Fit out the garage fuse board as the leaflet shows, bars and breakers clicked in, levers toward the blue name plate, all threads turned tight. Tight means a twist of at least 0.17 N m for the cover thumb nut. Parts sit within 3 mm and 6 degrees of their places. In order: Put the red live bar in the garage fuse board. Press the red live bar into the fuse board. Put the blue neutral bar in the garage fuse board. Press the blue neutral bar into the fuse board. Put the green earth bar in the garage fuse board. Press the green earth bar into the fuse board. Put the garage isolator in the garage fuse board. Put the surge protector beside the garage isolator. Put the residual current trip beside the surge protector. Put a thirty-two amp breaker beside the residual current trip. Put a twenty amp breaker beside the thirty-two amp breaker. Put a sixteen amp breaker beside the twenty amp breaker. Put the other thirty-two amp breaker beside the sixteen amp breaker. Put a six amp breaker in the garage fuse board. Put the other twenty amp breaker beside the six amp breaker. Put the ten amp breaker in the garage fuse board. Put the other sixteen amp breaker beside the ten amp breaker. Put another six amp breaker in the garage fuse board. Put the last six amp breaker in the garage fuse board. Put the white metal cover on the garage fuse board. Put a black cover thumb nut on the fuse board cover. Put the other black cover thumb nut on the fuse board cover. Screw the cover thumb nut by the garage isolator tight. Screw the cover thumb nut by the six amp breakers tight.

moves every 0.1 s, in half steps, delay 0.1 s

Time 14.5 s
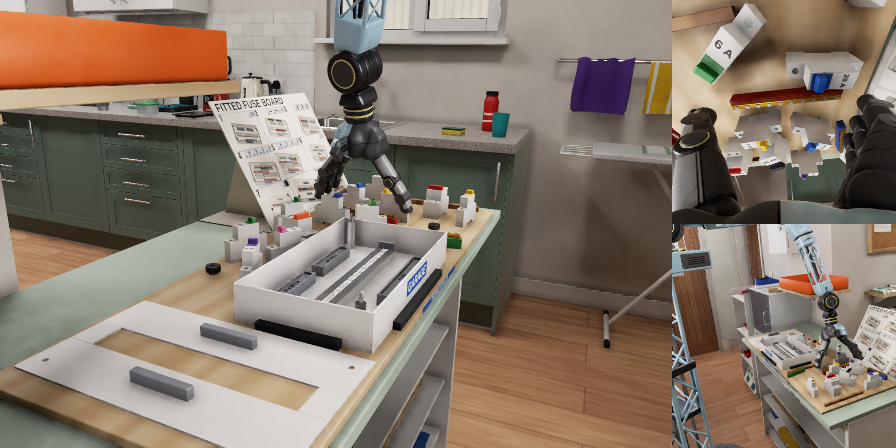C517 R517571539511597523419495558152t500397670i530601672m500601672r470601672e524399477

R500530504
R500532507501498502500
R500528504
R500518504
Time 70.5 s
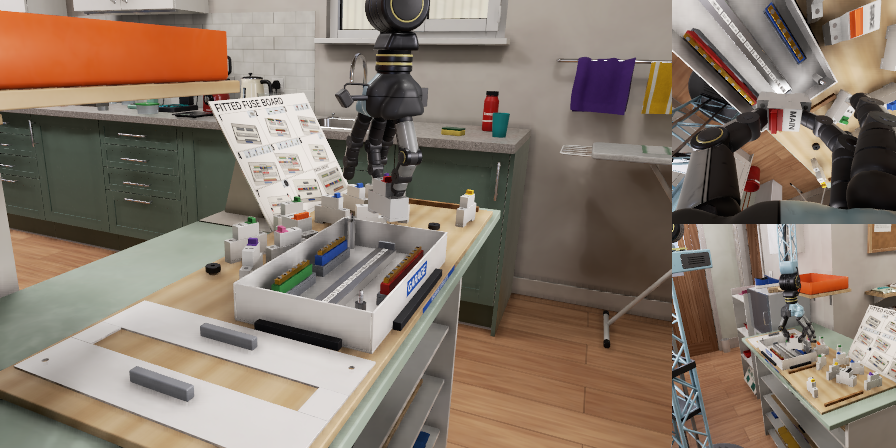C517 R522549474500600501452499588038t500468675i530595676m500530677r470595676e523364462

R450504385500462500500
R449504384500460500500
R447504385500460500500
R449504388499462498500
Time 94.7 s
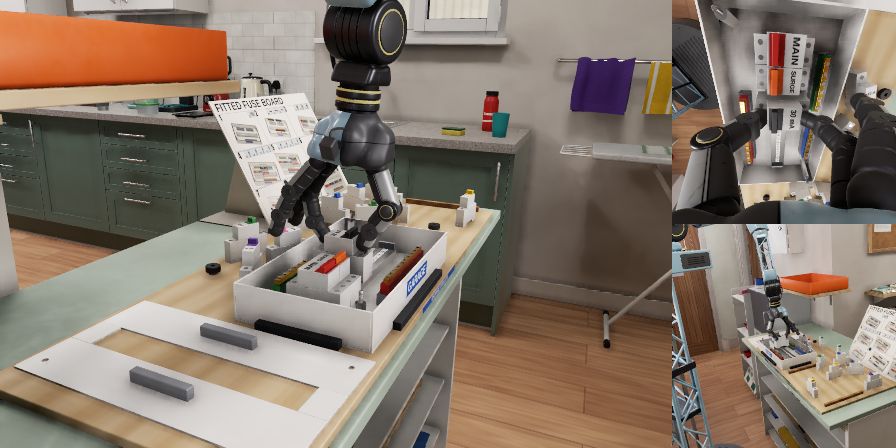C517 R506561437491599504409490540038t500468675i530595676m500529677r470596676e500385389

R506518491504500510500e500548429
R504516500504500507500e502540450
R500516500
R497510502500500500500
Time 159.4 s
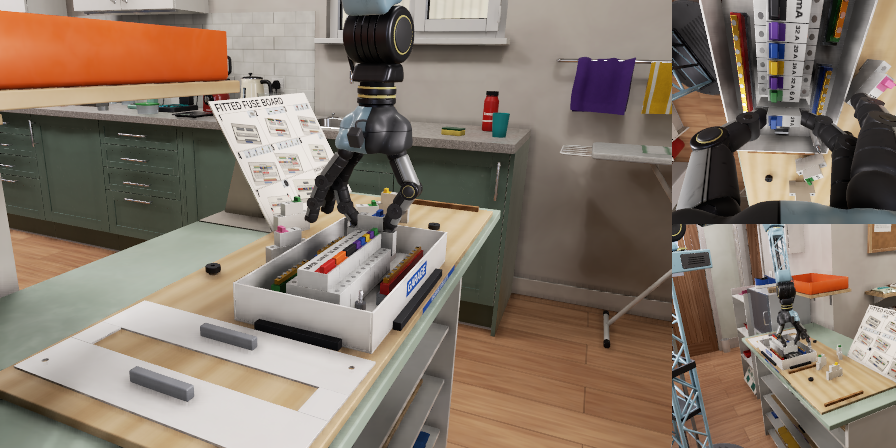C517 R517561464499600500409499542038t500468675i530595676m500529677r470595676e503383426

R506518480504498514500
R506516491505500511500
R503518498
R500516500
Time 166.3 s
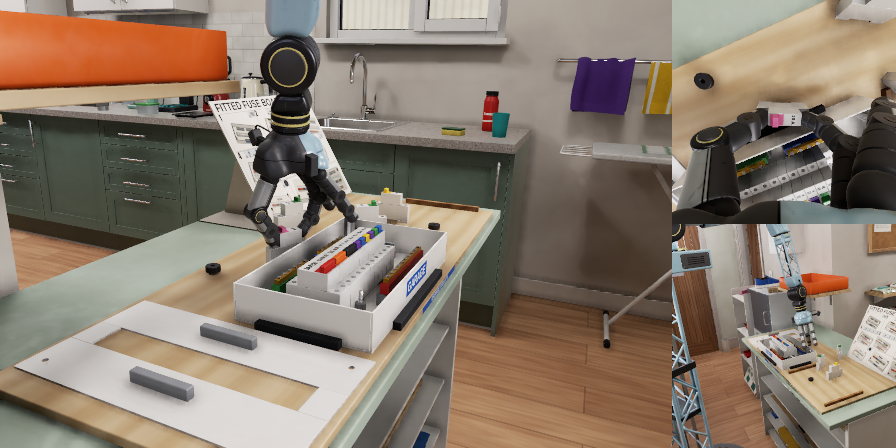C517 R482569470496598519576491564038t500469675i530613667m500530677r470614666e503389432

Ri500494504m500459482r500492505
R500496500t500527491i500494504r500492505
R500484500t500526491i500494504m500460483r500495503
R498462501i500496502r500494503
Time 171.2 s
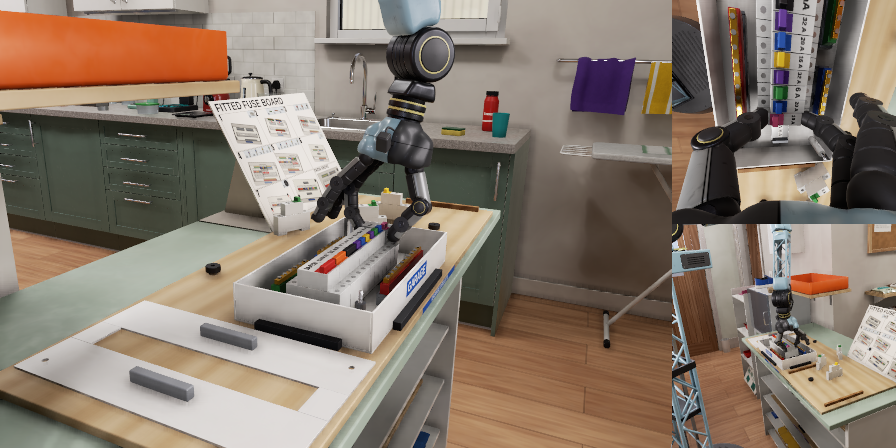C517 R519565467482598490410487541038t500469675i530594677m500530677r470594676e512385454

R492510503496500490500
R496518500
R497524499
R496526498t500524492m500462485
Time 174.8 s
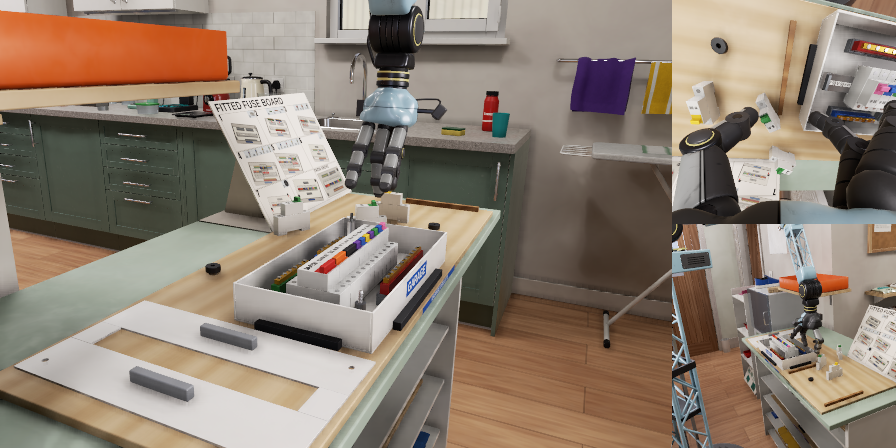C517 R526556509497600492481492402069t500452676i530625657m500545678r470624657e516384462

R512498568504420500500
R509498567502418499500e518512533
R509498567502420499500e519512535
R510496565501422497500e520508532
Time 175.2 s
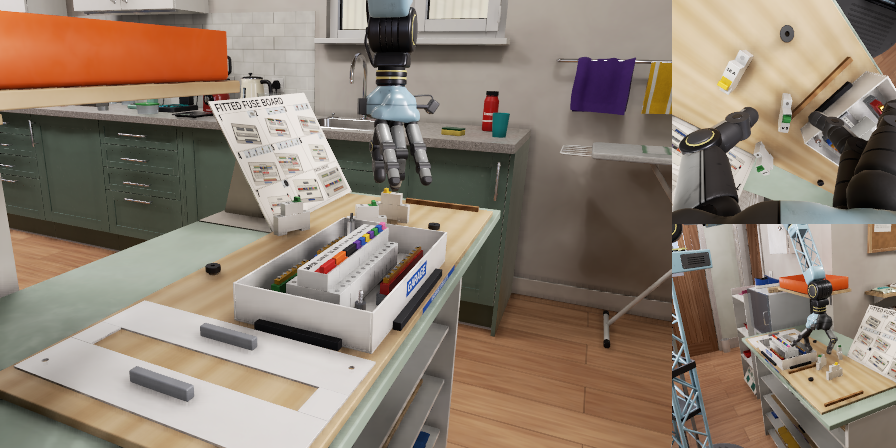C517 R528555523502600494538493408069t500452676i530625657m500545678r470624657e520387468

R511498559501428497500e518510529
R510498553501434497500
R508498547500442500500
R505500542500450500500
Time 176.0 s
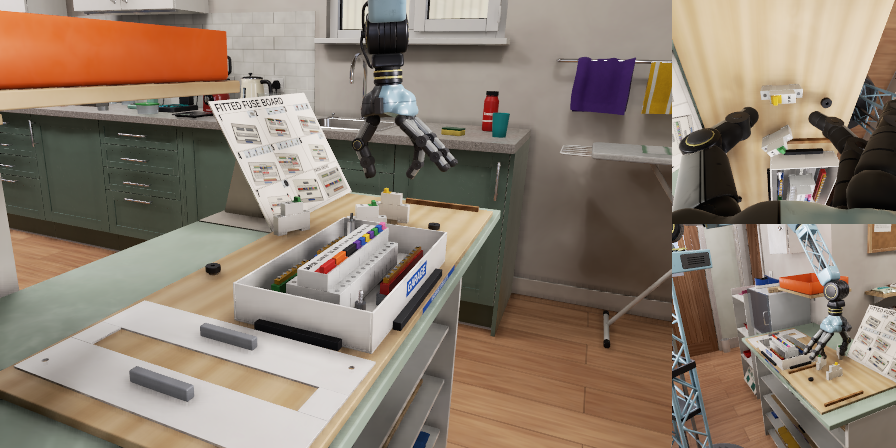C517 R531557541508600496592491462069t500452676i530625657m500545678r470624657e526393478

R500524504
R501514502
R500506500
hold
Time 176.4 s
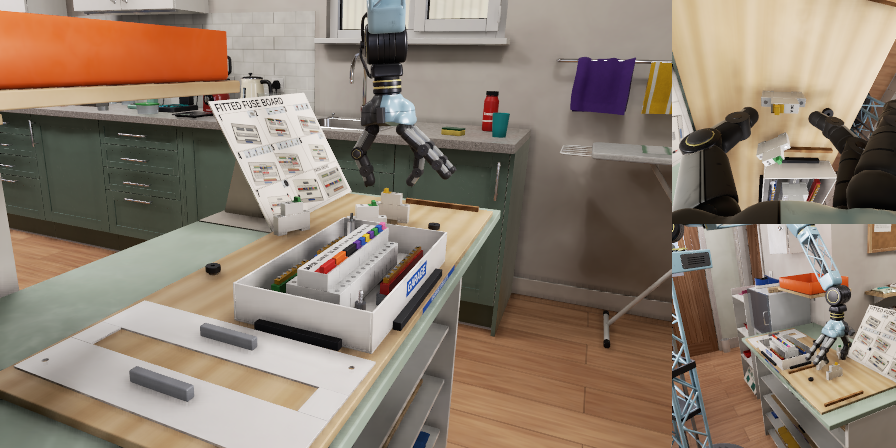C517 R531561542508600496593491466069t500452676i530625657m500545678r470624657e526397479

hold
hold
hold
R502508499t500504500m500497501
R502520499t500507500m500493501
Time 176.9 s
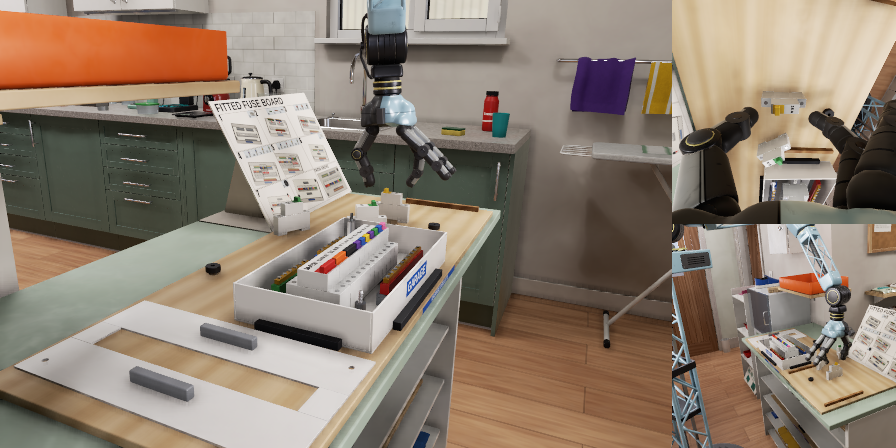C517 R531561542508600496593491465069t500453676i530625657m500545678r470624657e526397479

R503532498t500510499m500490500
R503536498502500499500t500511500m500489500
R505530497m500494500
R502520499t500508498i500498502m500488497r500498502
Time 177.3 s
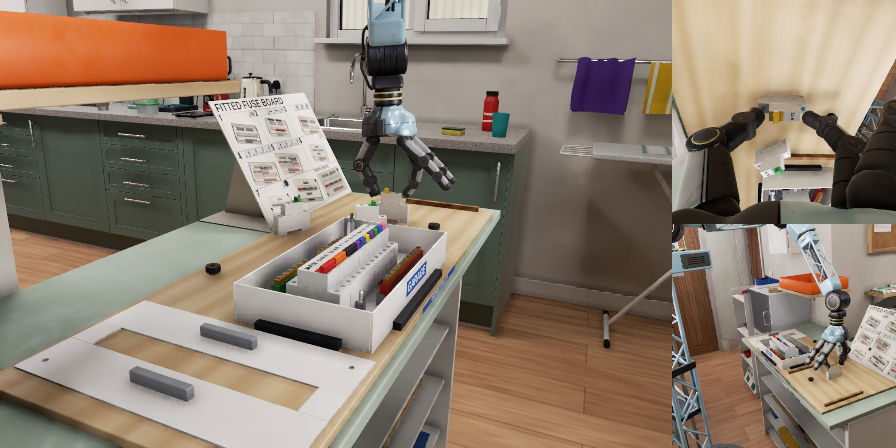C517 R532568542509600497593491465046t500464676i530625657m500533678r470624657e526403479

Rt500501500i500499500m500499500r500501500
Rt500500501
Rt500511498i500499501m500484496r500497503
R502502499t500523493i500498501m500467488r500494505
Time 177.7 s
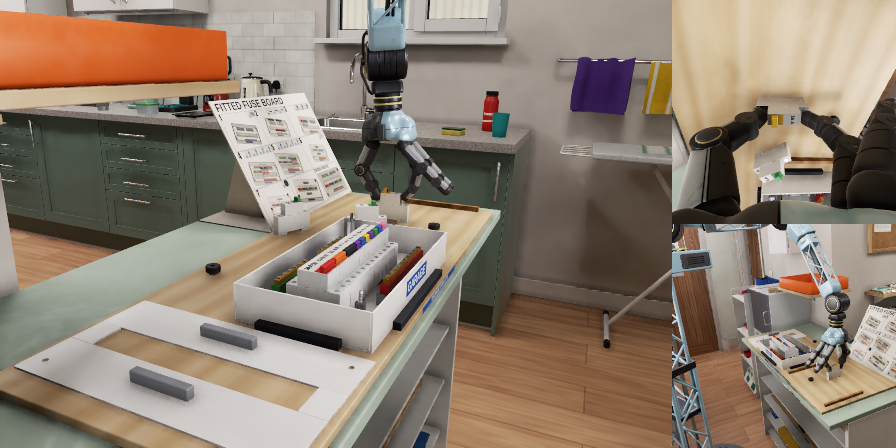C517 R532569542508600497593491465041t500467676i530620661m500531678r470623658e526404480

Rt500529489i500495504m500457481r500492507
Rt500526490i500492506m500462483r500492507
Rt500525491i500492506m500464485r500492506
Rt500522492i500492505m500467487r500493505
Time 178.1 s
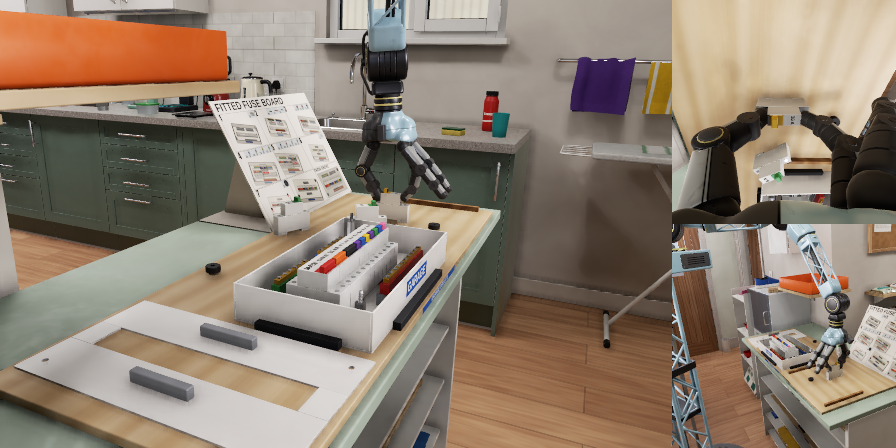C517 R532569542508600497593491465038t500468675i530613666m500530677r470613667e526404480

Rt500521493i500492505m500468488r500495503
R500492500t500520494i500492505m500470489
R500482500i500492505
R499460498t500519494i500493504m500471490r500504497
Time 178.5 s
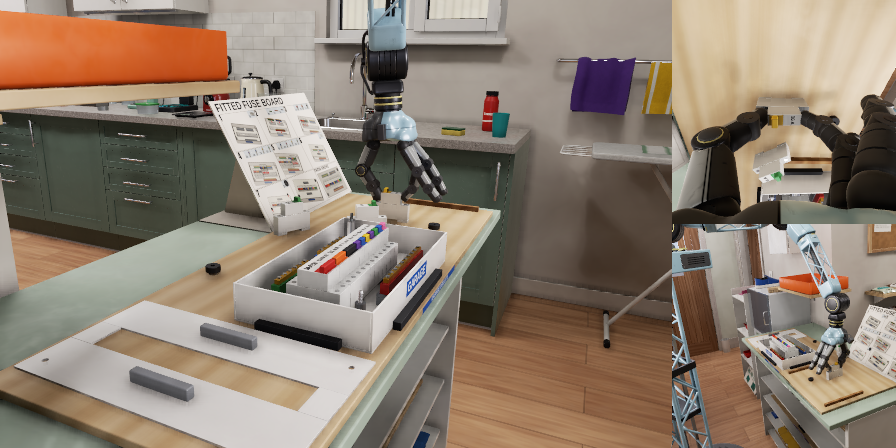C517 R532568542508600497593491465039t500468675i530603673m500530677r470603673e526402479

R498434497500502500500r500505497e496444490
R496414493500510500500e496422482
R499410487502520499500
R497424476502532499500t500518494i500498501m500473490
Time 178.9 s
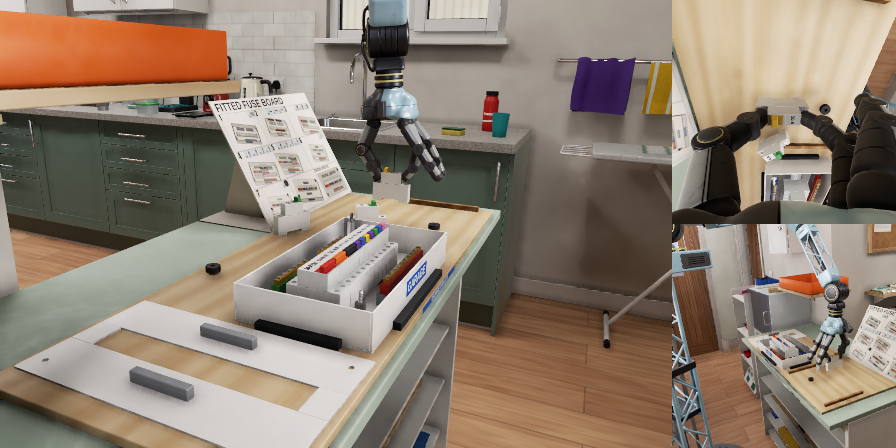C517 R532553541508600497591492459039t500468675i530599675m500530678r470607671e525389476

R492444465503544501500
R493470455503556501500t500518495m500473491
R492492446504568500500
R491504440504578500500
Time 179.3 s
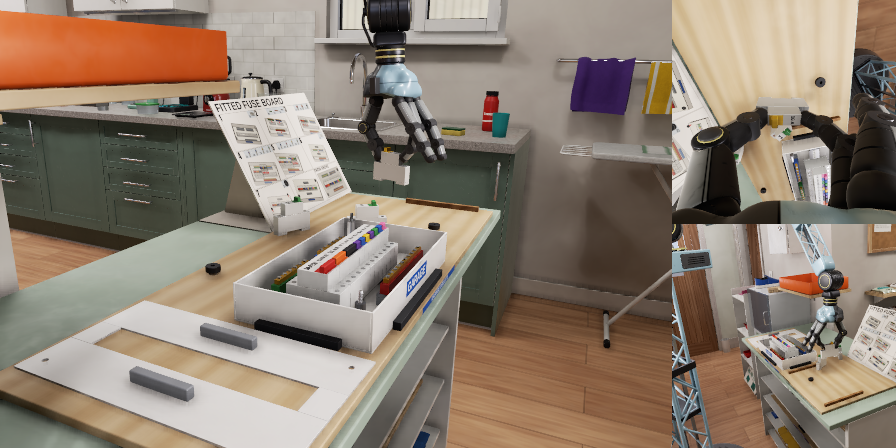C517 R531546533506600497569494428039t500468676i530598675m500530678r470608671e520382468

R489506436506582501500e475494457
R490506435504582502500
R491506437504582502500
R490508435501582502500
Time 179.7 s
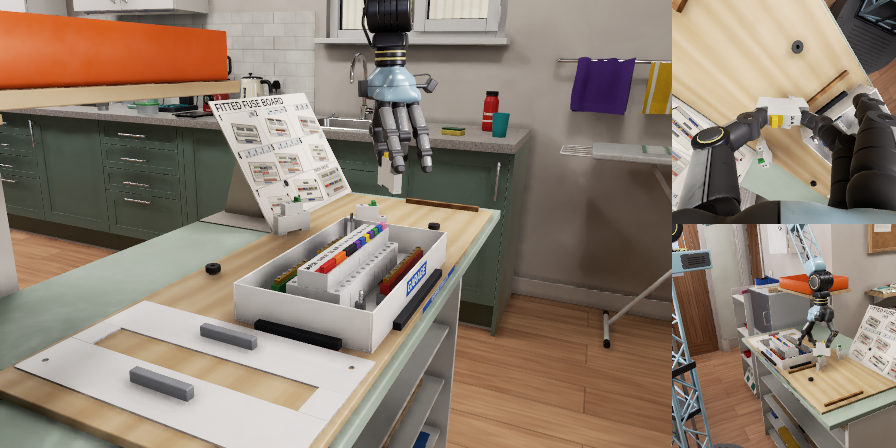C517 R529547520504600498519497402039t500468676i530598675m500530678r470608671e516381459

R488508435502582503500
R490508435502582503500e486488466
R493506436502582503500e490488473
R491506437499582503500t500517495i500499500m500474491
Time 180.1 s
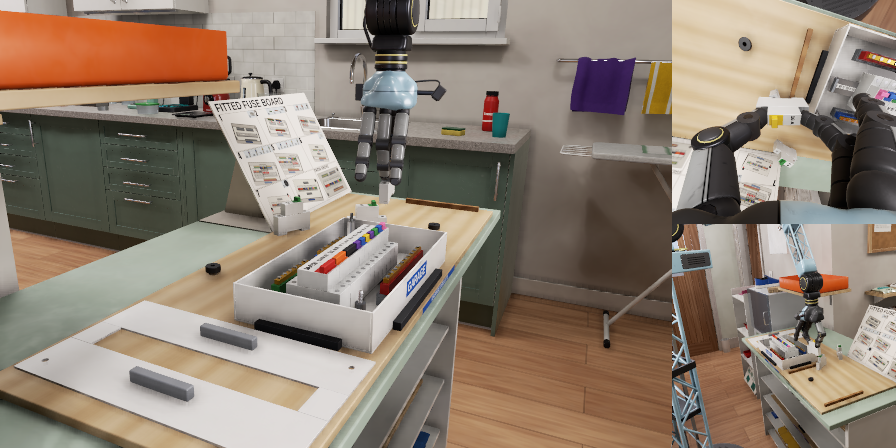C517 R526549507500600499462499408039t500468676i530598675m500530678r470608671e512379452

R489506436499582503500
R489506436500582504500
R490506438499582506500i500498501
R492506439499582506500
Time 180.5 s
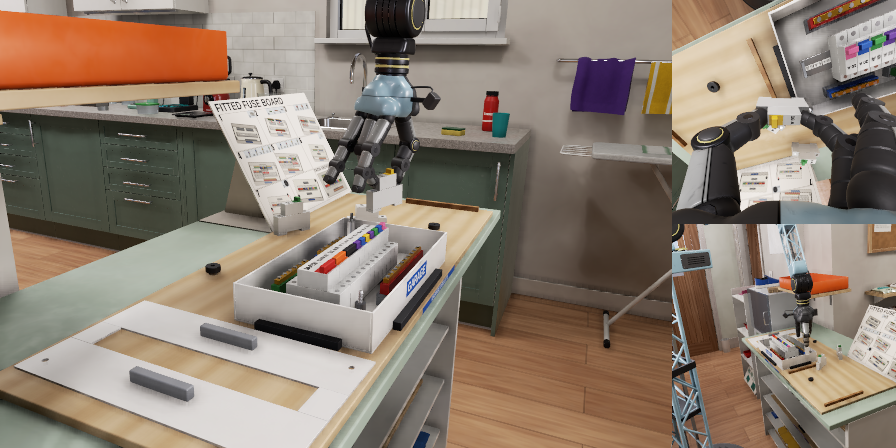C517 R524550494497600500417497444039t500468676i530596676m500530678r470608671e511376446

R493506440498580504500
R492506439498576504500e504480495
R491504444498572504500e506482501
R495504451498566504500e503488498
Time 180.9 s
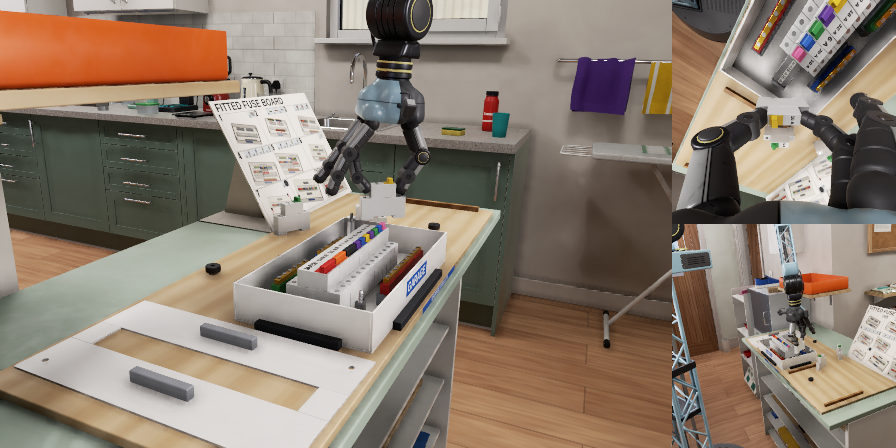C517 R522551483494600501400494496039t500468676i530595677m500530678r470608671e511373445

R497504457498558504500e502492499
R497510462498548504500
R496512467498540504500
R499522475498530501500
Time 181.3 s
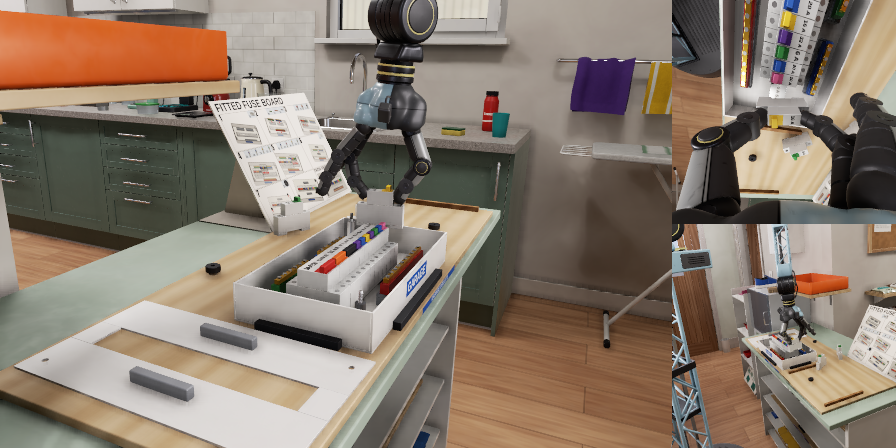C517 R521553475492600502405492532039t500468676i530595677m500530678r470608671e511373444

R498528485498520501500
R499532491498512501500
R500526496
R501516497
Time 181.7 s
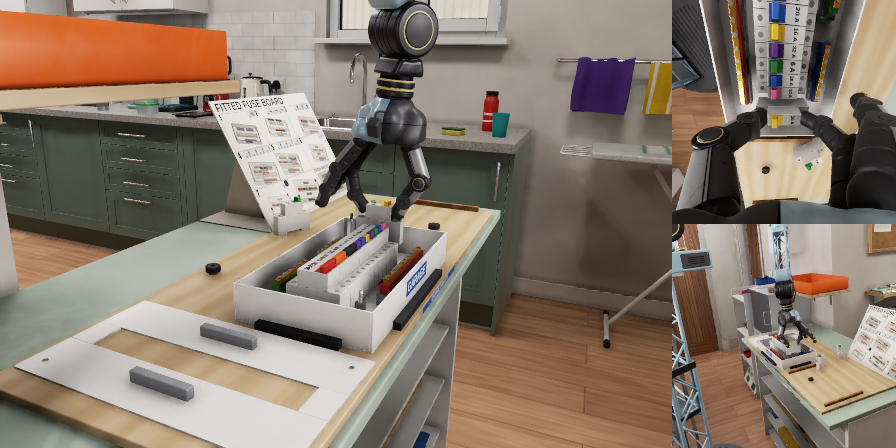C517 R521559473492600502409492542039t500468676i530595677m500530678r470608671e509378444

R500506500
hold
hold
hold
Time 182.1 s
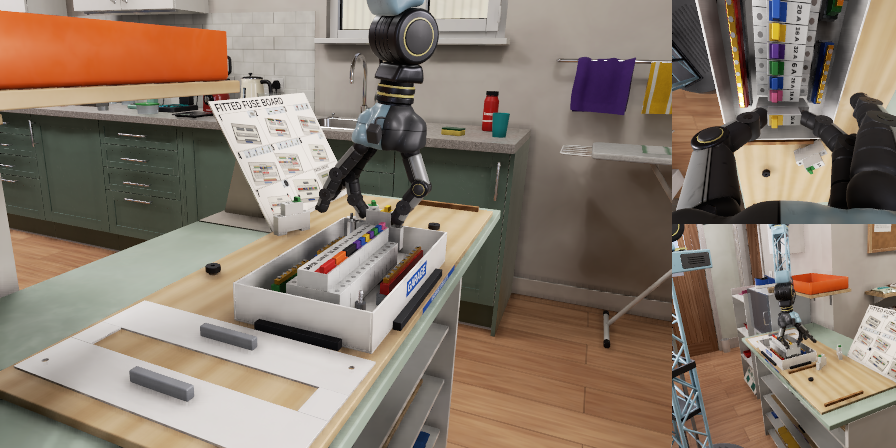C517 R521560473492600502409492541039t500468676i530595677m500530678r470608671e509379444

hold
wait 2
R500504488502500503500
R502510480505500508500
R505516478506500510500
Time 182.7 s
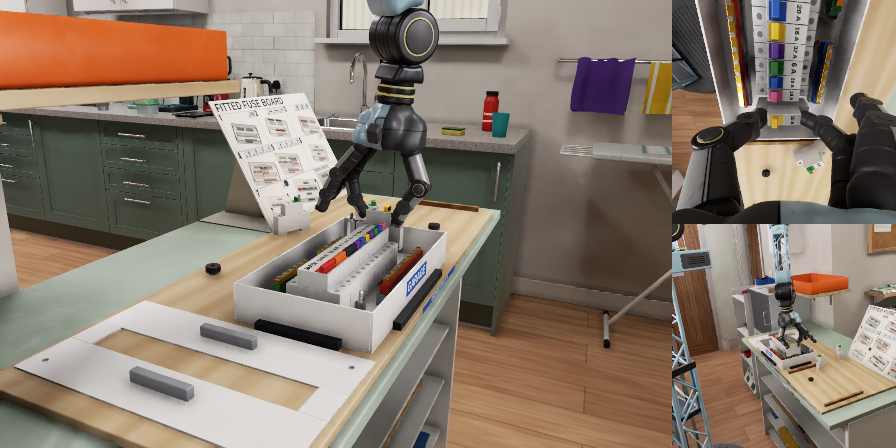C517 R521560472491600503409490541039t500468676i530595677m500530678r470608671e506382439

R508516490506500510500
R505516497e484536463
R500516500e491524482
R494510501
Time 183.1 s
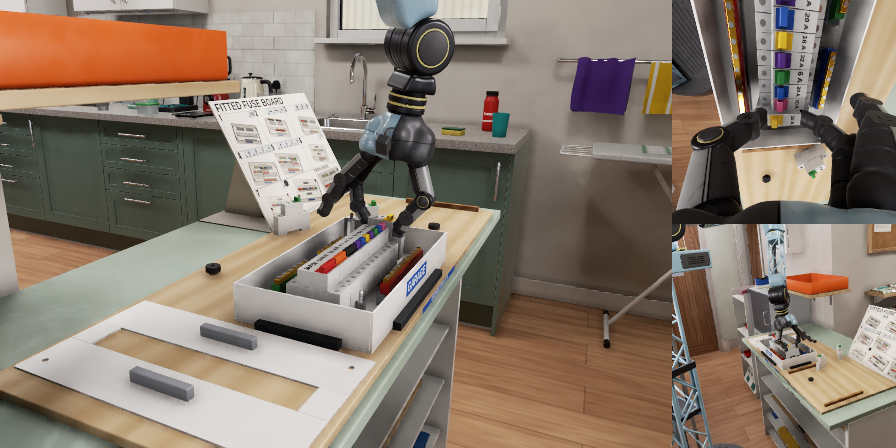C517 R522564470485599506410484541039t500468676i530595677m500530678r470608671e503389431

R492506503500500496500
R492504503496500490500
R490504504494500487500
R492510503
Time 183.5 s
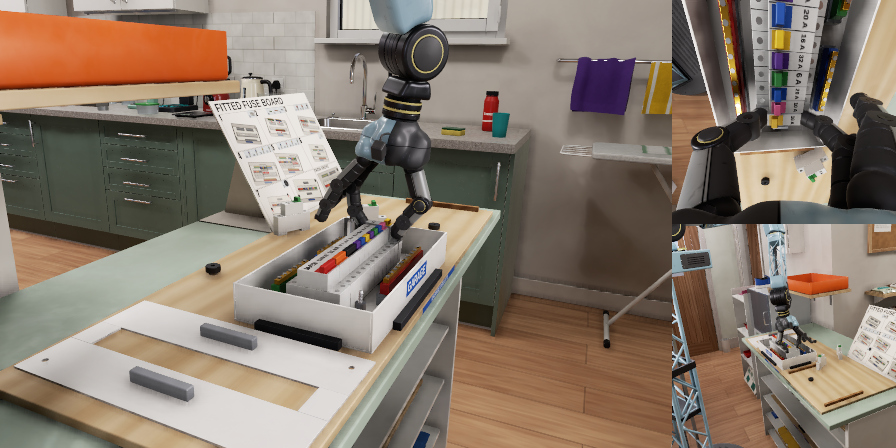C517 R521565471489599505410488541039t500468676i530595677m500530678r470608671e505387437

R497514502
R497520499
R497526499t500518495m500473491
Rt500519494m500471490
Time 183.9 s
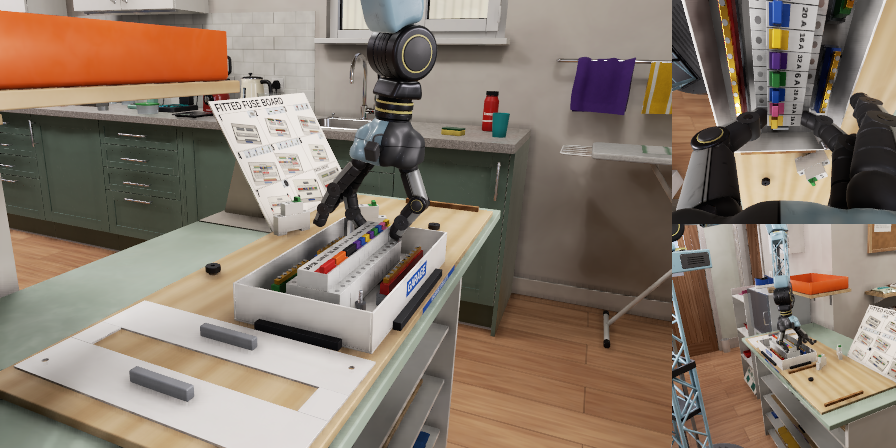C517 R521566471492600504409491541039t500468675i530595677m500530677r470608671e506386440

Rt500522493m500466487
R497512499t500524492m500463485
R497502499t500526491m500460484
R499494498t500527491m500459483
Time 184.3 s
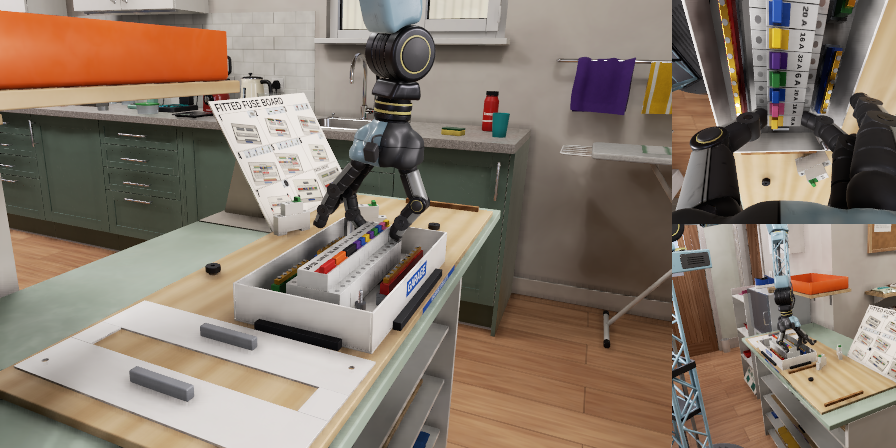C517 R520566471493600503409492541038t500468675i530595677m500530677r470608671e506386440

R499490498
R499490498500500500500m500460483
Rt500526491m500463484
Rt500524492m500466486
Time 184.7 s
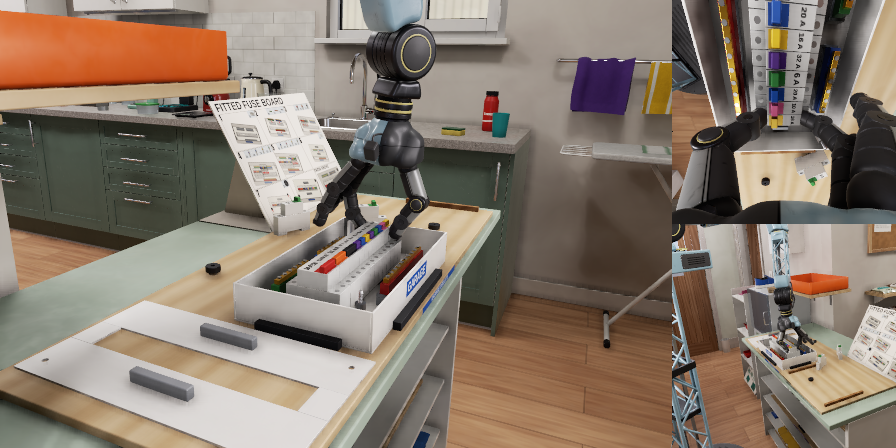C517 R520566471493600503409492541038t500468675i530595677m500529678r470608671e506386440

Rt500522493m500468488
Rt500521494m500470489
Rt500511497m500484495
R500496500t500501500m500499500
R500492500t500500499m500501500
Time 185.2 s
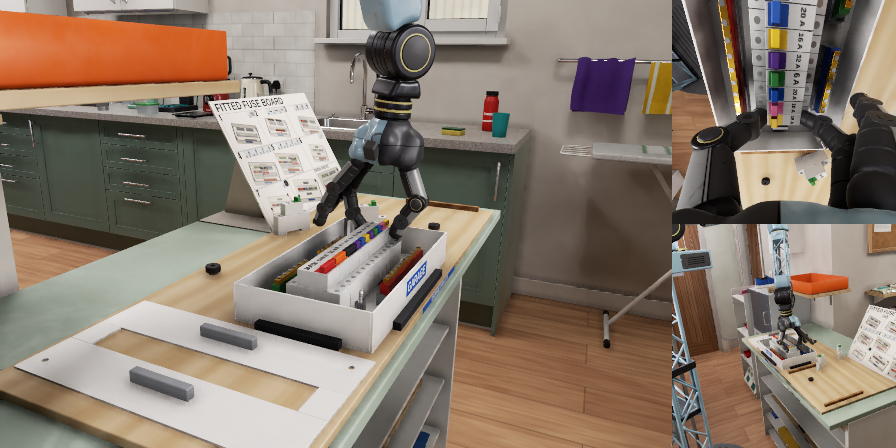C517 R520565471492600503409492541040t500467676i530595677m500530678r470608671e506385440

R500482500t500500499
R501470509500496500500t500500499m500500499
R500460526500490500500t500499500m500501500e515460517
R498460550500482500500t500496500i500502499m500505500r500501499e525460541
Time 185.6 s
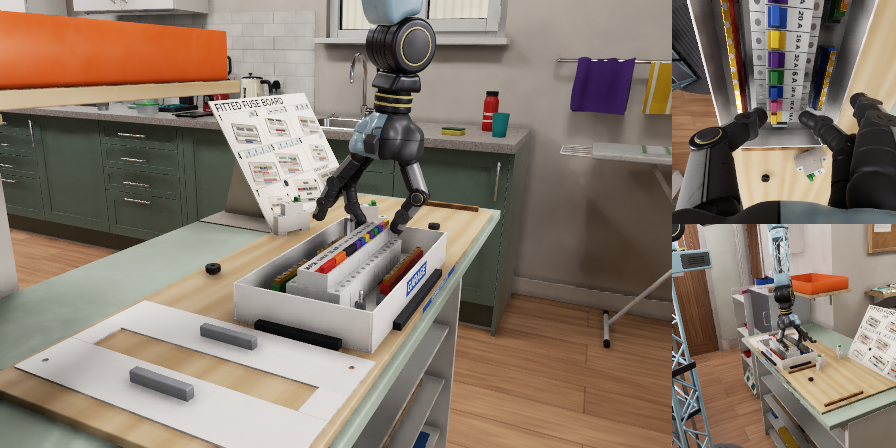C517 R520561472492600503409491540042t500466675i530595677m500531678r470608671e508380441

R497470575500474500500t500492500i500516491m500509500r500508494
R496482599500466500500t500489500i500522487m500511500r500511492
R495490614500460500500t500490500i500522486m500510500r500511492e549494597
R494494612500460500500i500514489r500506495
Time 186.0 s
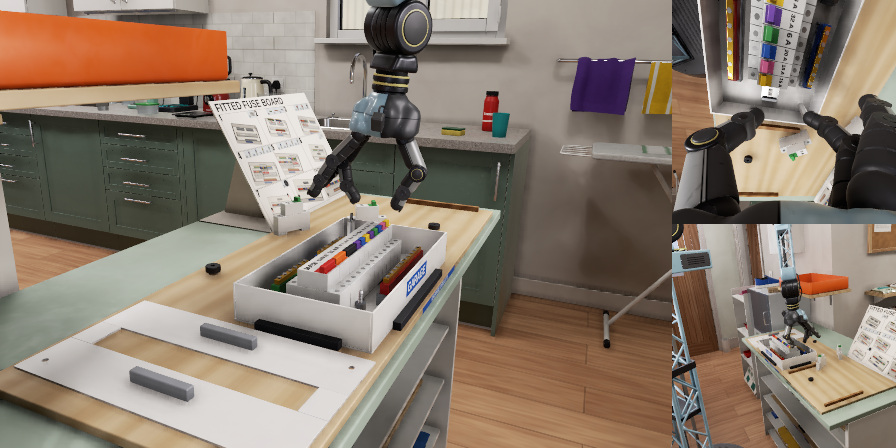C517 R519556488492600502403491521060t500457675i530612667m500540678r470613667e516376457

R494496600500464500500i500508493r500505495
R495500586500468500500i500504496r500507494
R494504574500472500500i500505496m500501500r500508494
R497514559501478502500
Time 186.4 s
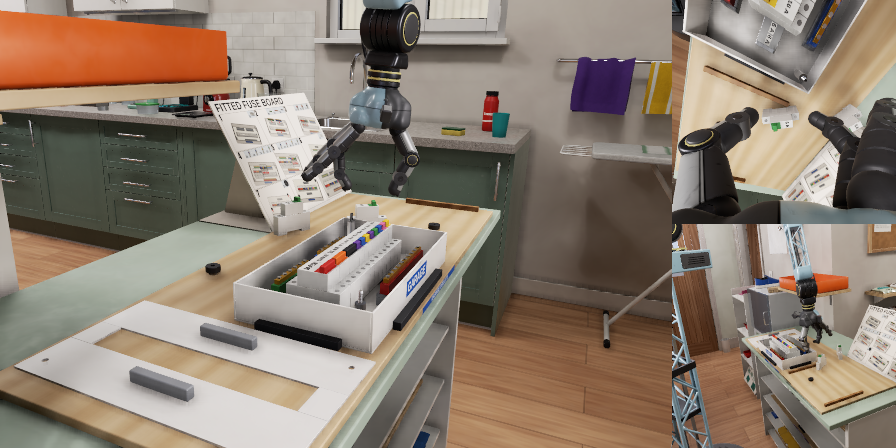C517 R518555507492600499400492496069t500453675i530619662m500545678r470622659e520379466

R497522544503486501500i500505496
R500526526503492501500i500504496r500501499
R497520511i500502498
R499514503
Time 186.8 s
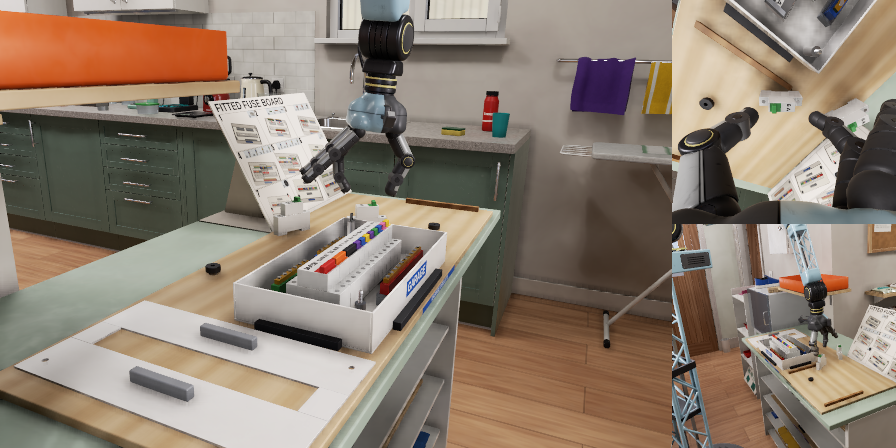C517 R518560515491600499401491486069t500453675i530624658m500545678r470623658e520385468

R500506500
hold
hold
hold
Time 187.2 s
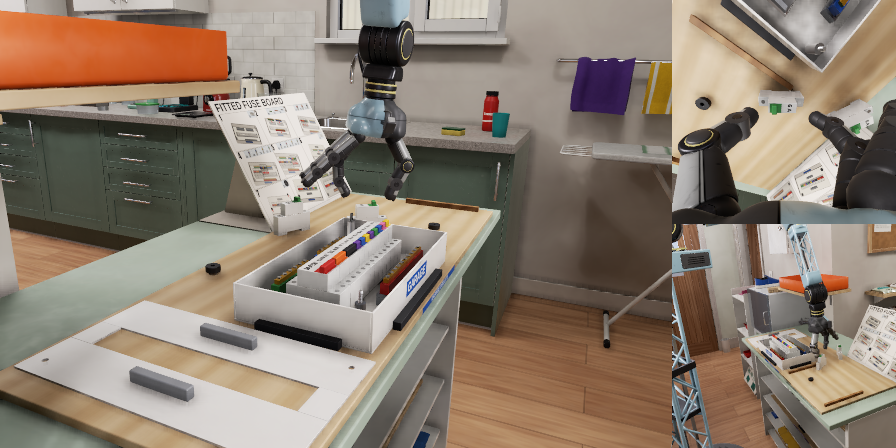C517 R518561515491600499401491486069t500453675i530625657m500545678r470623658e520386469

hold
R499508498t500503500m500497500
R499520498t500507500m500493500
R501532497498498501500t500510500m500490500
R502536499t500512500m500489500
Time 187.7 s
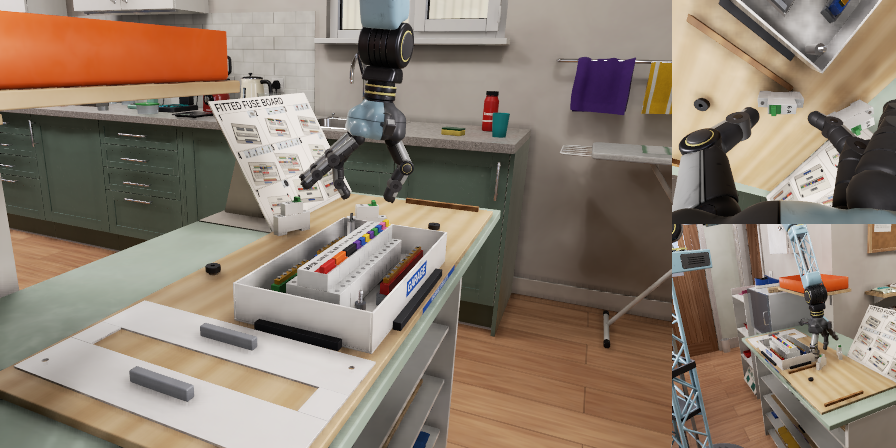C517 R518563515491600499401491486061t500456676i530625657m500541678r470623658e520389470

R502530499t500511500m500489500
R500518500t500507499i500498502m500489498r500500499
R499508498t500499500i500500499m500499500r500501499
Rt500507498i500498501m500489497r500501499
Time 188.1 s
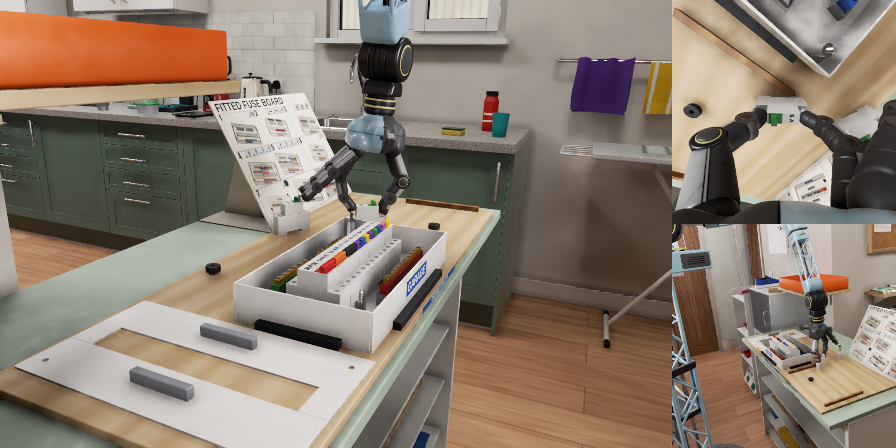C517 R518568515491600499402491485041t500466675i530624658m500530678r470622660e520393471

R502504499t500519495i500494505m500473491r500499500
Rt500529490i500494505m500459482r500495504
Rt500529489i500492506m500459481r500493505
Rt500528490i500492506m500459482r500494504
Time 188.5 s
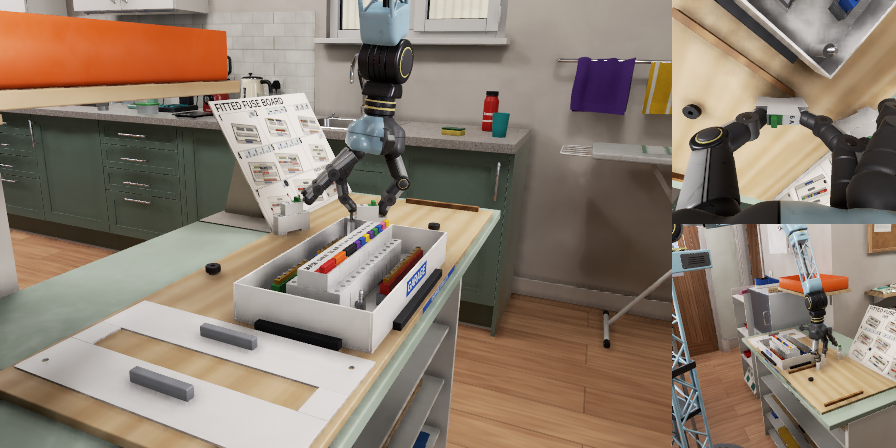C517 R518569515491600499402491485038t500468675i530618662m500529677r470615665e520393471

Rt500526491i500492505m500460483r500497502
Ri500492505m500461483r500499500
Rt500525492i500492505m500462484
R500494500t500524492i500492505m500463485
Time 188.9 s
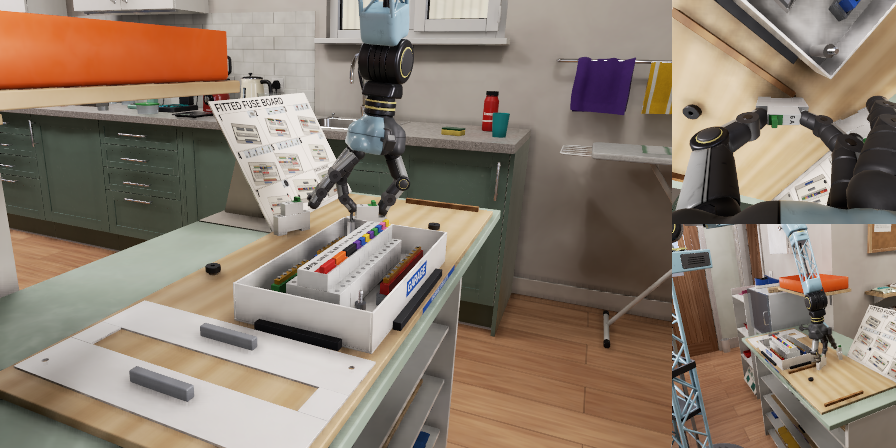C517 R518569515491600499402491485038t500468675i530608669m500529677r470604673e520393471

R500484500i500492504
R500464500i500492504e502468496
R502440499i500493504e503446489
R500420496500502500500e502430480
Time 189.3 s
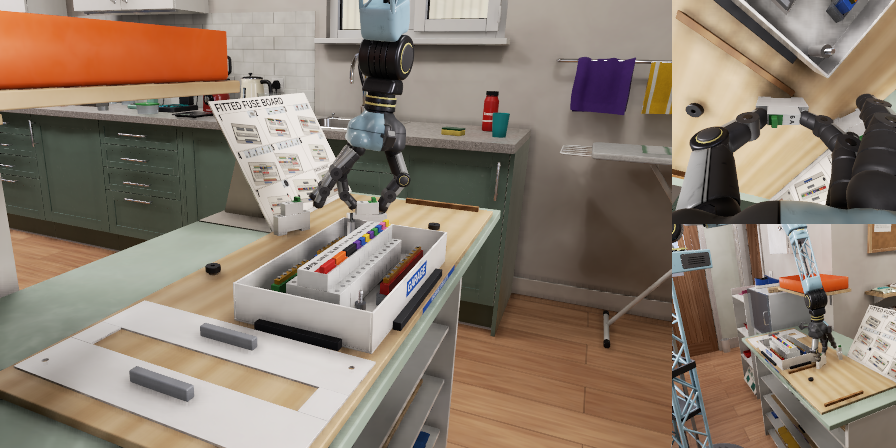C517 R518564514491600499402490485038t500468675i530599674m500529677r470602674e521387470

R503408489500504500500e502418468
R501408478500508500500e500418462
R503414467499514498500e500422458
R507436451499520498500
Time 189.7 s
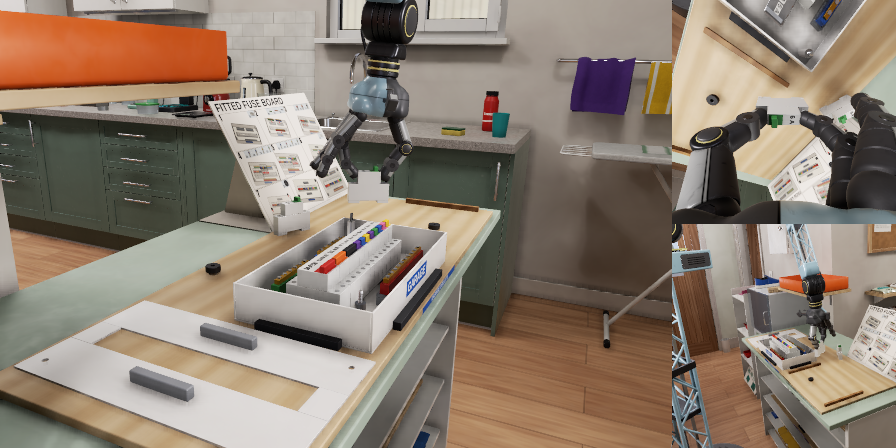C517 R518547512490599500401490489038t500468675i530595676m500529677r470602674e522370464

R509462438499526498500
R512494424499532498500
R511520415499536498500
R510538411499536498500
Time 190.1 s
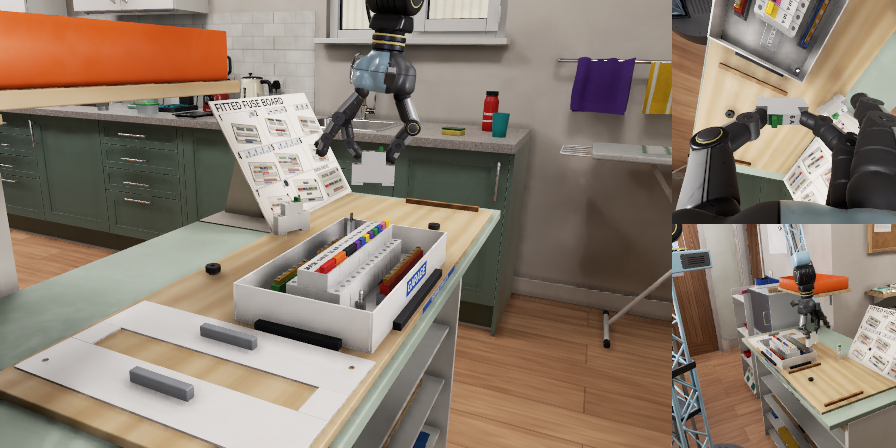C517 R520541499491600501401491509038t500468675i530595676m500529677r470602674e521363458

R511544415500534500500
R511544423498532501500
R510544433498526501500
R507544451500520500500
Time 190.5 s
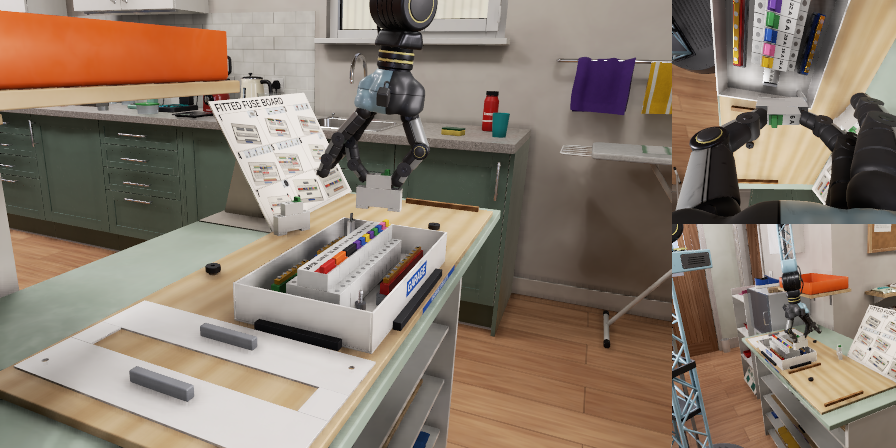C517 R522549483491600503406491532038t500468675i530595676m500529677r470602674e514370450

R508546467500514500500
R503540482500508500500
R502530492
R502518499e490522487
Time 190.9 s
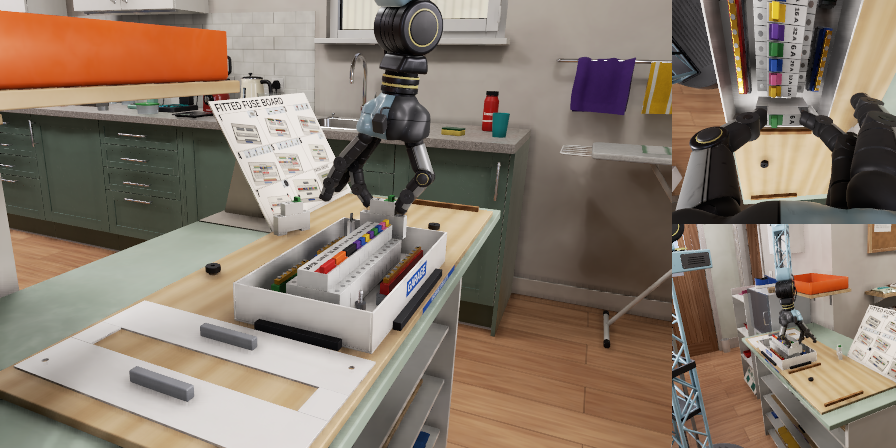C517 R523558477492600504409491540038t500468675i530595676m500529677r470602674e510379445

Re495512492
hold
R499498498
hold
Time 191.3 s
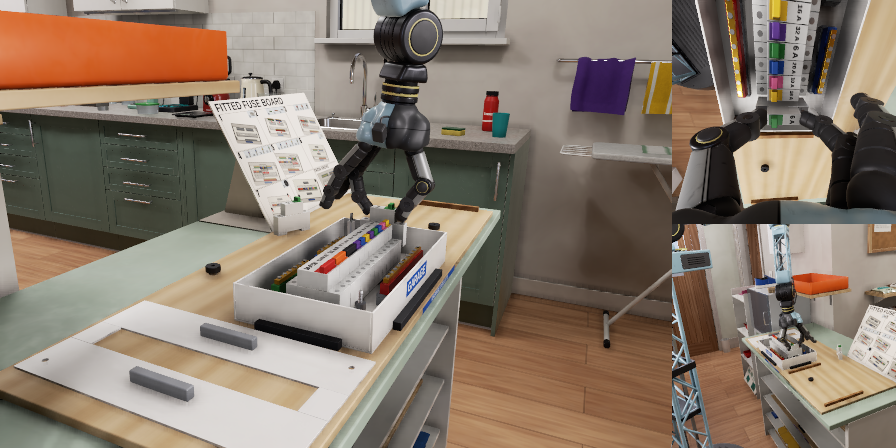C517 R523560477492600504409491540038t500468675i530595676m500529677r470602674e509380444

hold
hold
hold
R501506490502500503500
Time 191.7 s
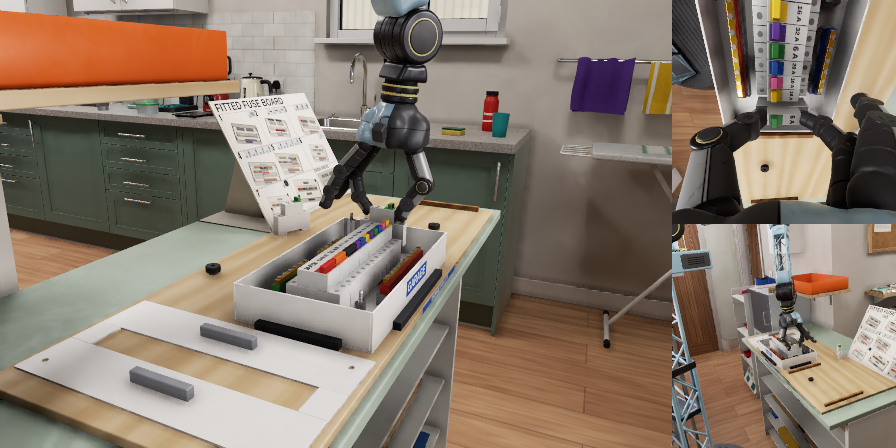C517 R523560477492600504409491540038t500468675i530595676m500529677r470602674e509380444

R503512482503500508500
R504516481504500510500
R506516491505500508500
R505518497504500507500
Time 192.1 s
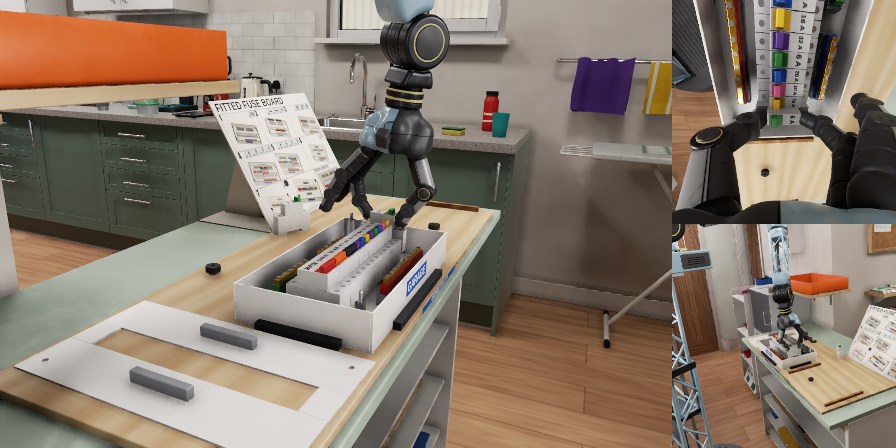C517 R523562474487599506410486540038t500468675i530595676m500529677r470602674e505387436

R502516499
R496510500500500500500
R492504503498500497500
R489504502495500492500
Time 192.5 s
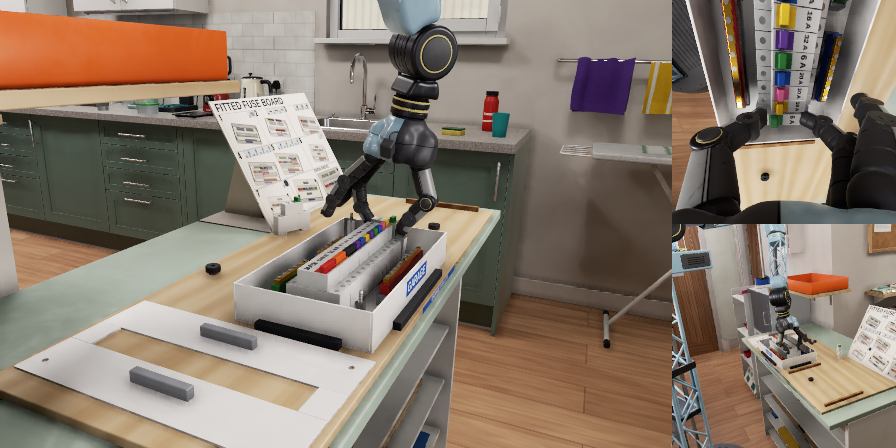C517 R523565474485599507410484540038t500468675i530595676m500529677r470602674e504389436

R490504504494500487500
R492510503
R496516500
R497522499
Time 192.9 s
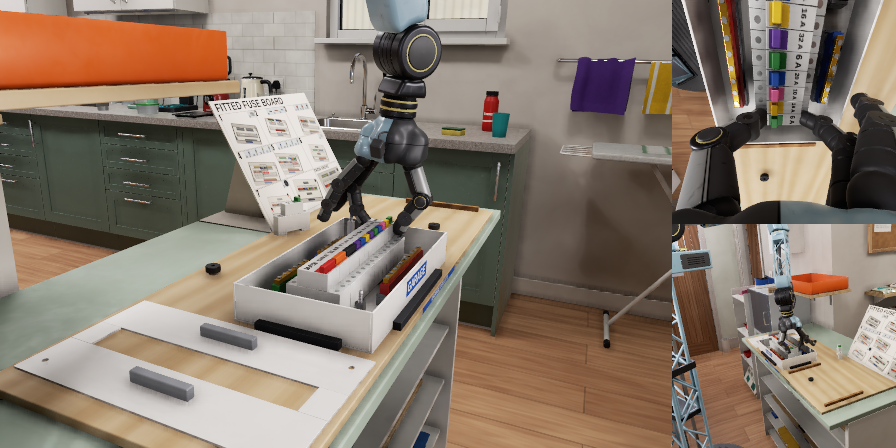C517 R522566475491600504409491540038t500468675i530595676m500529677r470602674e507387442

R497526499
hold
Rt500525492i500499500m500461484r500506496
R497514499t500526491m500459483
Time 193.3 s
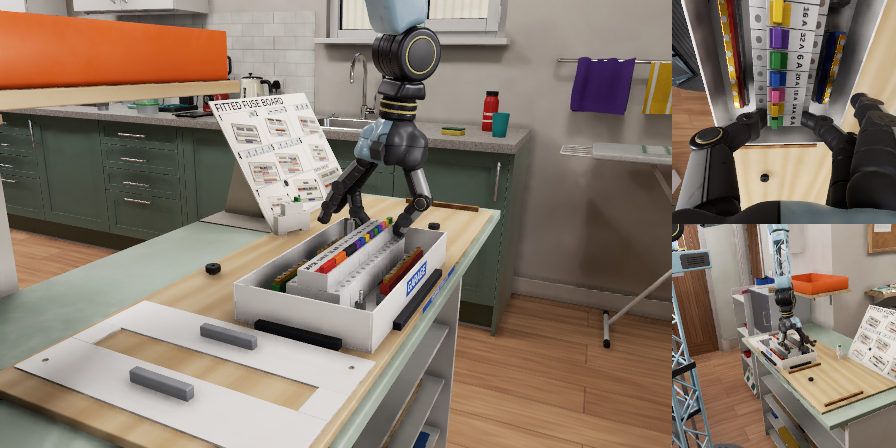C517 R522566475492600504409491540038t500468674i530595676m500530677r470602674e507387443

R497502499
R497496499e499496494
R499492498e500492496
R499492498500500500500e501492502
